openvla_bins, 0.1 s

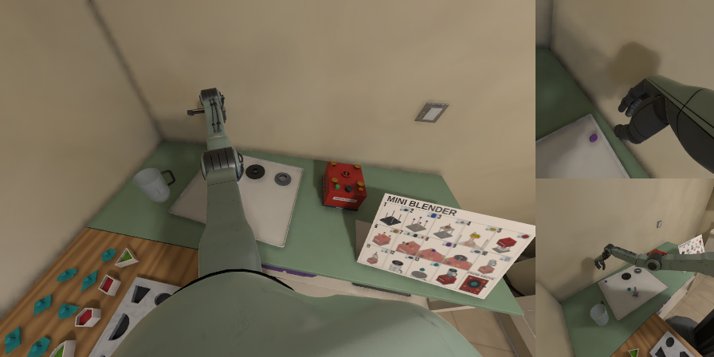R -260 -263 939, -1 60 80, -18 -79 58, 28, tips 20 32 149, 30 80 150, 8 80 150, -14 48 79. Base. Head -29 49. Camera 748, 0 -65 -76

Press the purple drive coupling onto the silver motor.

128 133 134 128 128 128 63 128 128 128 128 128 128 128 128 128 128 128 128 128 128 128 128 128
